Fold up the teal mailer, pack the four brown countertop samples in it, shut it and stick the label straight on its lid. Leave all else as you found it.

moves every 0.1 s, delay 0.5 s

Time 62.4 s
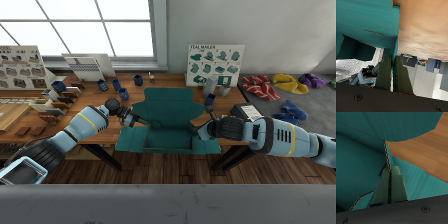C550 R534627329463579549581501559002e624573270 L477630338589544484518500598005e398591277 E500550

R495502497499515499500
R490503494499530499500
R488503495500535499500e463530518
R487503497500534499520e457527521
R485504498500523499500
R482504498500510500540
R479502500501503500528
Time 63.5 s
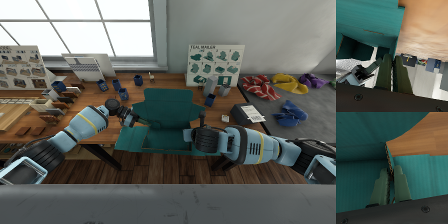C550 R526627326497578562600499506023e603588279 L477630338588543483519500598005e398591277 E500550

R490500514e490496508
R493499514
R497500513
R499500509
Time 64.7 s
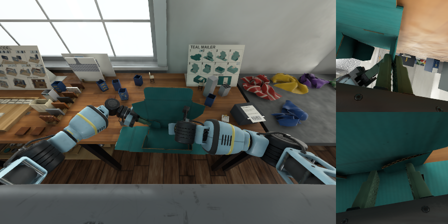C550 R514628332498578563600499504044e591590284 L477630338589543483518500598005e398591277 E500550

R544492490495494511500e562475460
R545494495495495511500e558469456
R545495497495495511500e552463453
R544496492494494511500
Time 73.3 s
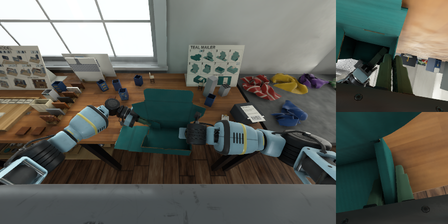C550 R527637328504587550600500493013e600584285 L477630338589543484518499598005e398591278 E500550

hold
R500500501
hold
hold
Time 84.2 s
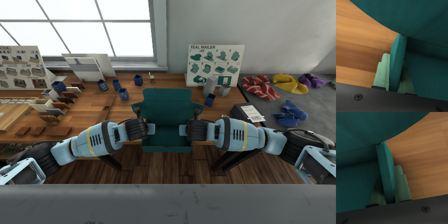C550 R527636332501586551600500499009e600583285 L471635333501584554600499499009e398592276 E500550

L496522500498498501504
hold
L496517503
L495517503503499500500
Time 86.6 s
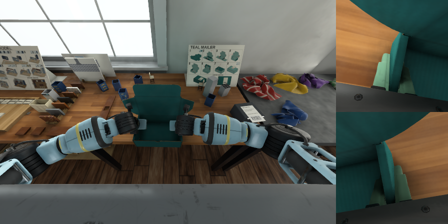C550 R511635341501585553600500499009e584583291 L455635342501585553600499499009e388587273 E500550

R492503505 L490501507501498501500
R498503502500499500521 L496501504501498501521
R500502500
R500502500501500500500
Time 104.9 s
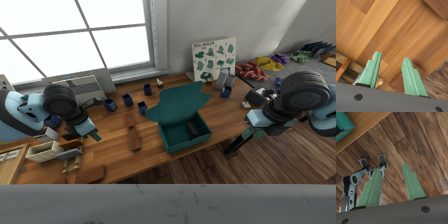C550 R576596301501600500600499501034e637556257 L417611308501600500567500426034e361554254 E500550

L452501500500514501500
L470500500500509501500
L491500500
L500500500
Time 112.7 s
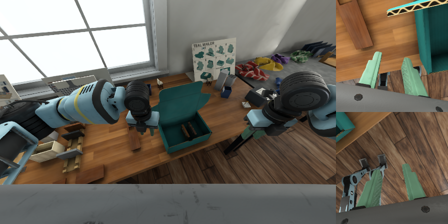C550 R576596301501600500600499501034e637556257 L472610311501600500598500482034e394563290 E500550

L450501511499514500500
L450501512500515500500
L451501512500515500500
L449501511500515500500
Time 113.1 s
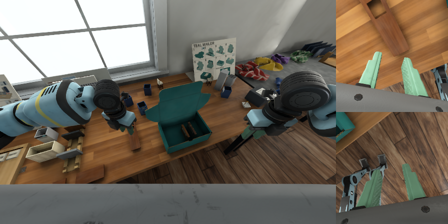C550 R576596301501600500600499501034e637556257 L449611315501600500591500460034e378559278 E500550

L450501511500515500500e485492479
L450501512501515500500e488491482
L450501512501515500500
L450501511500515500500
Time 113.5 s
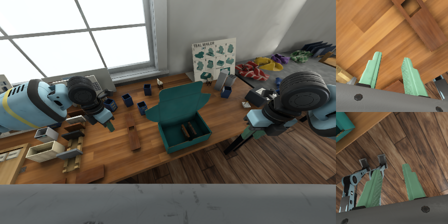C550 R576596301501600500600499501034e637556257 L427611320500600500580500440034e368556267 E500550

L450501511500515501500
L449500512500515501500
L450501511500515500500
L453502510500514500500
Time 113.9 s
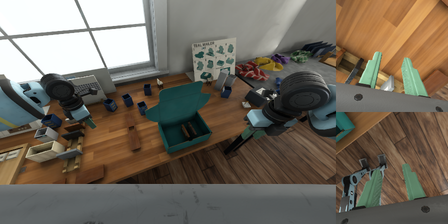C550 R576596301501600500600499501034e637556257 L404612325501600500565500424034e363553258 E500550

L471501506501509501500
hold
hold
L501500501500500500500
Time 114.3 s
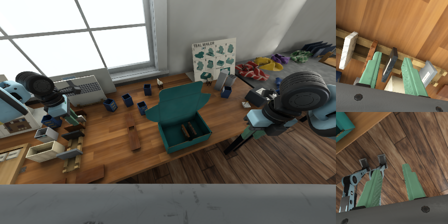C550 R576596301501600500600499501034e637556257 L382612330500600499546499411034e362552256 E500550

hold
hold
L500521501
L500541501e503509504
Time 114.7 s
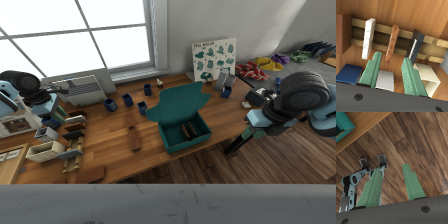C550 R576596301501600500600499501034e637556257 L372612332500600500536500407034e362552256 E500550

L499543500
L499532500
L500518500
hold
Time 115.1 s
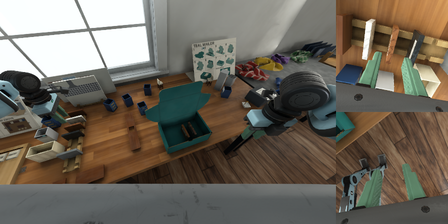C550 R576596301501600500600499501034e637556257 L372613333500600500536500407034e362554256 E500550

hold
L500500500500500500466
hold
hold
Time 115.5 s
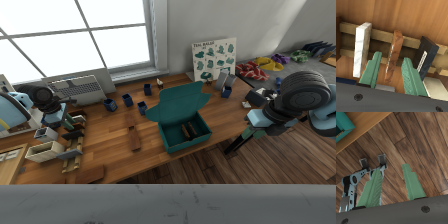C550 R576595301501600500600499501034e637556257 L372630333500600500536500407034e363557258 E500550

hold
hold
hold
L500478500
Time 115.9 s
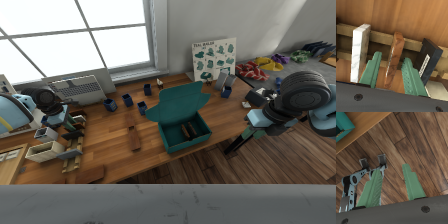C550 R576596301501600500600499501034e637556257 L371630333500600500536500407021e363557258 E500550

L501456500
L506449498500498500500
L514455495500496500500
L529470492500491500500
L542488488499486500500e499495499
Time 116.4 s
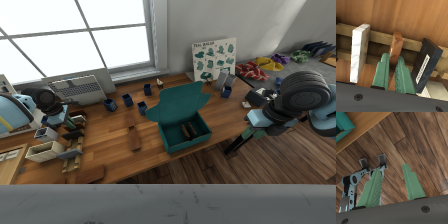C550 R576596301501600500600499501034e637556257 L372629333500600499536499407010e363556257 E500550

L548497486499485500500
L550498486500485500500
L550499485500484499500
L549499485500484499500
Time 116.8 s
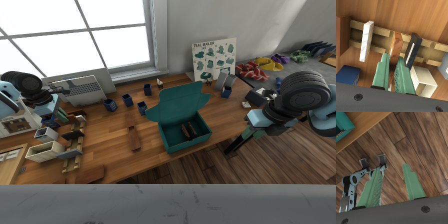C550 R576596301501600500600499501034e637556257 L378608331500600501543501410010e361551255 E500550

L549499486499484500500
L549499486499484500500e510502518
L549499486500485500500
L549499486500484500500
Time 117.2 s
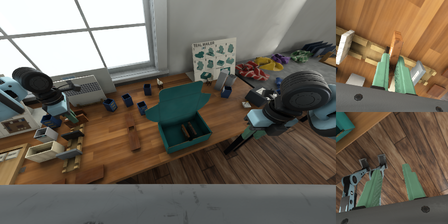C550 R576595301501600500600499501034e637556257 L397607325499600500560501420010e362551256 E500550

L549499486500484499500
L550499486500484499500
L550499488500484500500
L550499491500484500500e530505531
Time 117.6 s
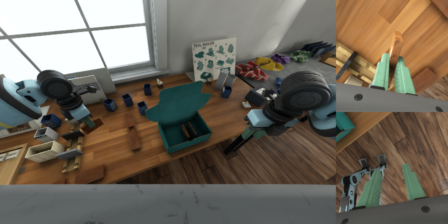C550 R576595301501600500600499501034e637556257 L419606319500600500578500437010e366553264 E500550

L551500496500484500500e535503532
L551500500500484500500
L551500503500484500500
L550501506500484499500
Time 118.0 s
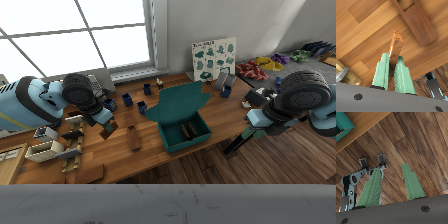C550 R576595301501600500600499501034e637556257 L444606312500600500592500460010e375556275 E500550

L550501509500484499500
L550501510500484500500
L550501510501484500500
L549501511501484500500e547499514
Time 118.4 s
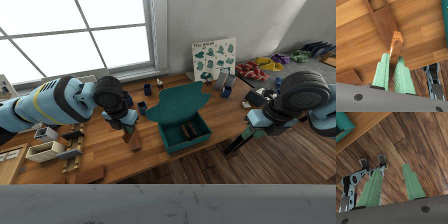C550 R576596301501600500600499501034e637556257 L463606311499600500598500481010e392559289 E500550

L549501511500485500500e547498510
L548503510500485500500e548500506
L541515508501487499500e540506502
L531530506501490499500
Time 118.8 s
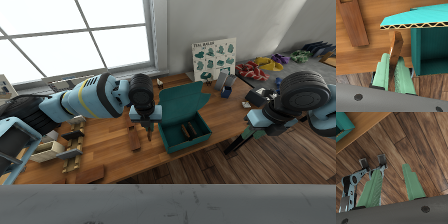C550 R576596301501600500600499501034e637556257 L486607315500600499600500506010e414561299 E500550

L516541504
L504546502
L499538500
L498525500500500500514
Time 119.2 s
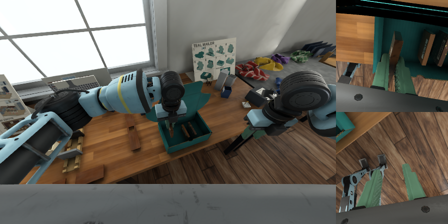C550 R576596301501600500600499501034e637556257 L507609320500600499596501529010e434562302 E500550

L499512500
hold
hold
hold
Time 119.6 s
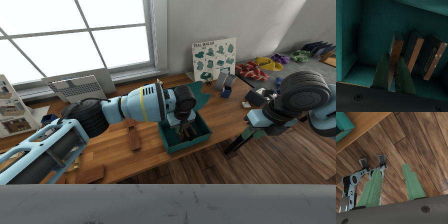C550 R576596301501600500600499501034e637556257 L513626321500600500594500535010e439571299 E500550

hold
L500478500e498487505
L498457500500500500510e495477508
L489454497500503500500
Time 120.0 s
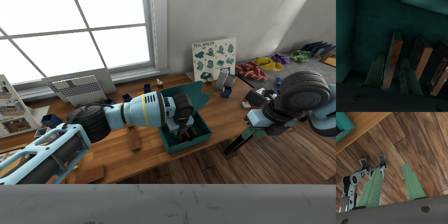C550 R576596301501600500600499501034e637556257 L513631321500600500594500535024e439572299 E500550

L478463492500507500500
L465479488500510500500
L456492484500513500500
L452498482499514500500
L452498483499514500500e452496489
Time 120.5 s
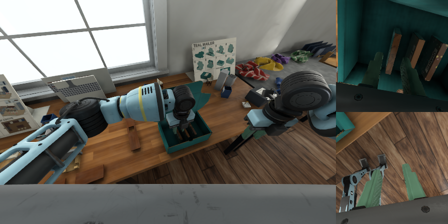C550 R576596301501600500600499501034e637556257 L511617320500600500594500533034e436565301 E500550

L451499486499514500500e452494486
L451499490499514501500
L450500496500515501500
L449500502500515500500
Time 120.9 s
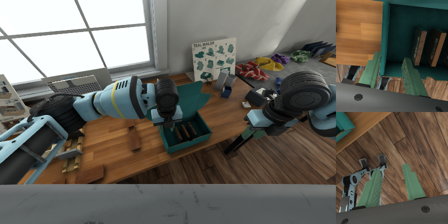C550 R576596301501600500600499501034e637556257 L494611314501600500599499516034e417564299 E500550

L450500509499514500500
L452501515499514500500
L454502518500514500500e472490478
L454501521500514500500
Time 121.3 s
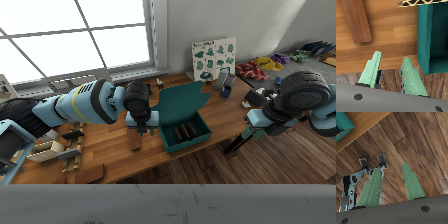C550 R576596301501600500600499501034e637556257 L472610310500600501600500494034e396561291 E500550

L454500522500514500500
L455501522500514500500
L454501522500514501500
L454501522500514501500
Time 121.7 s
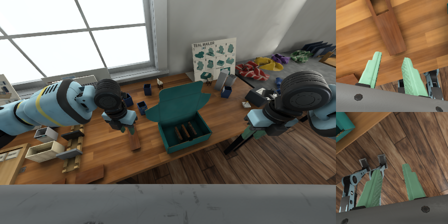C550 R576596301501600500600499501034e637556257 L451611315501600500596499472034e381558281 E500550

L454501521500514500500
L455501521500514500500
L454501522501514500500e494494494
L455500522501514500500e496494496
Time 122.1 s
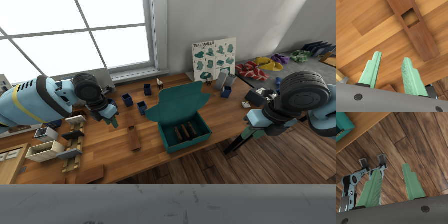C550 R576596301501600500600499501034e637556257 L430611325500600500588500453034e373556273 E500550

L454500522500514500500e499496499
L455501522500514500500
L455501522501514501500
L454500522501514501500
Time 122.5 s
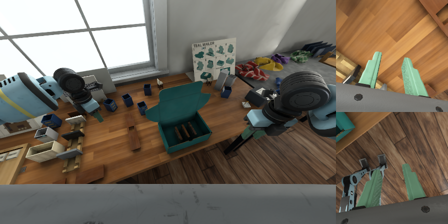C550 R576596301501600500600499501034e637556257 L410611335501600500576499435034e369554268 E500550

L455500522501514500500
L457501522501514500500
L461501520501512501500
L467501517500510501500
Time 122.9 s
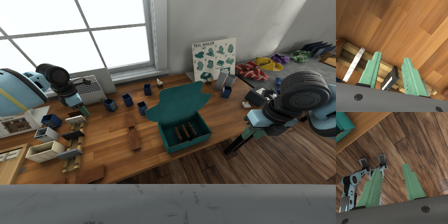C550 R576596301501600500600499501034e637556257 L389612344500600499560499420034e370553269 E500550

L472500514500509501500
L484500509501506501500
hold
hold
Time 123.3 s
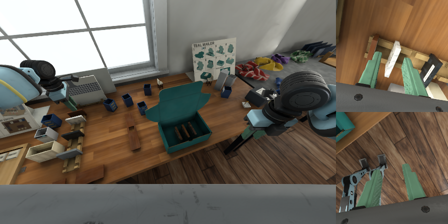C550 R576596301501600500600499501034e637556257 L370612353501600500543500410034e375553276 E500550

hold
L500522500
L500541500
L500543500
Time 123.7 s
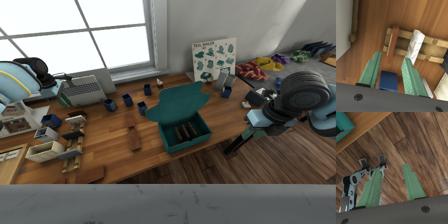C550 R576596301501600500600499501034e637556257 L362612357500600500535500406034e381553282 E500550

L500532501
L501518500500500500500
L501505500
hold
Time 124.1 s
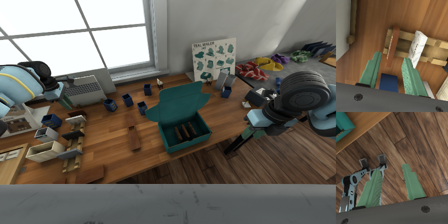C550 R576596301501600500600499501034e637556257 L362621357500600500535500406034e383557283 E500550

L499500500500500500466
hold
hold
hold
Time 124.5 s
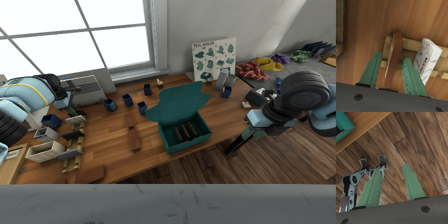C550 R576596301501600500600499501034e637556257 L362630357500600500535500406034e387561285 E500550

hold
hold
hold
hold
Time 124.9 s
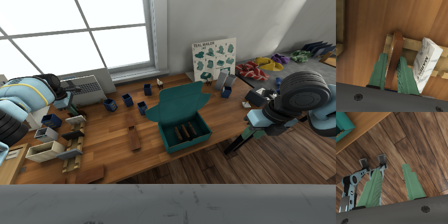C550 R576596301501600500600499501034e637556257 L362630357500600500535500406010e387561285 E500550

L500477500
L502455500e481476490
L507448497500498500500
L515456493499495499500
L526474489500491499500
L537489484500488500500
L544498481499486500500
